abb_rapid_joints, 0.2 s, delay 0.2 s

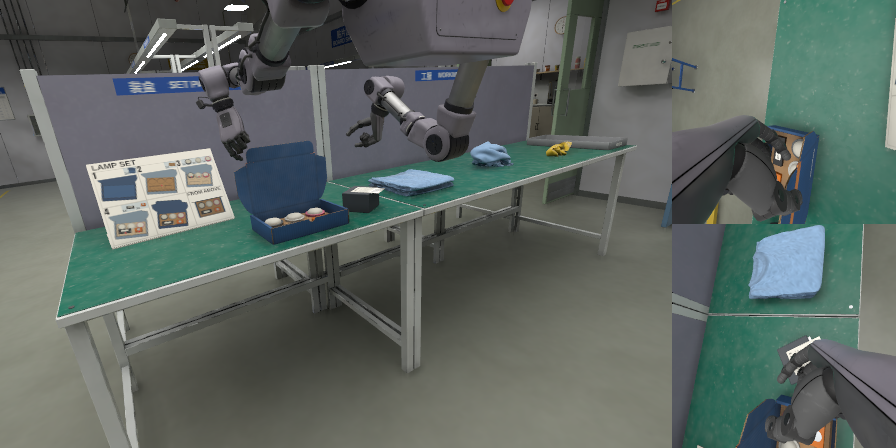R joints 16 2 109 8 -91 123, 581 -247 272, 67 60 -43, 2 -60 -80, 28, tips 15 17 124, 23 75 126, 5 44 74, -11 41 66, -27 38 60. L joints 64 -8 34 10 -106 145, 678 138 277, 31 -58 -75, 67 -43 61, 24, tips 15 -19 124, 23 -74 125, 5 -43 74, -11 -41 66, -27 -38 59. Torso joints 588. Base. Camera -460 541 410, 79 -52 -33, -57 -82 -7
T_ROB_R: MoveAbsJ [15.6,1.8,109.4,8.4,-91.3,122.7], vmax, fine, tool0;
T_ROB_R: g_MoveTo 27.6;
T_ROB_R: Set_thumb [14.8,17.0,124.4];
T_ROB_R: Set_index [23.0,75.2,125.6];
T_ROB_R: Set_middle [5.0,43.9,73.8];
T_ROB_R: Set_ring [-11.4,40.6,65.6];
T_ROB_R: Set_little [-27.1,37.9,59.5];
T_ROB_L: MoveAbsJ [64.3,-8.1,33.9,9.7,-105.5,145.4], vmax, fine, tool0;
T_ROB_L: g_MoveTo 24.1;
T_ROB_L: Set_thumb [15.4,-19.3,124.2];
T_ROB_L: Set_index [22.9,-73.7,125.5];
T_ROB_L: Set_middle [5.0,-43.0,74.3];
T_ROB_L: Set_ring [-11.3,-40.5,66.0];
T_ROB_L: Set_little [-27.1,-37.8,59.1];
Set_torso [587.8];
Set_base [0.0,0.0,0.0];

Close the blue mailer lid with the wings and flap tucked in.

T_ROB_R: MoveAbsJ [37.0,-4.0,87.9,8.1,-103.1,139.0], vmax, fine, tool0;
T_ROB_R: g_MoveTo 17.3;
T_ROB_R: Set_thumb [15.7,25.8,123.5];
T_ROB_R: Set_index [21.9,64.8,123.6];
T_ROB_R: Set_middle [5.0,44.0,73.5];
T_ROB_R: Set_ring [-11.6,40.5,65.1];
T_ROB_R: Set_little [-27.1,37.9,58.6];
T_ROB_L: MoveAbsJ [64.4,-8.1,33.8,9.8,-105.5,145.3], vmax, fine, tool0;
T_ROB_L: g_MoveTo 23.9;
T_ROB_L: Set_index [22.9,-73.1,125.7];
T_ROB_L: Set_middle [5.0,-42.9,74.3];
T_ROB_L: Set_ring [-11.3,-40.6,65.5];
T_ROB_L: Set_little [-27.1,-37.7,59.1];
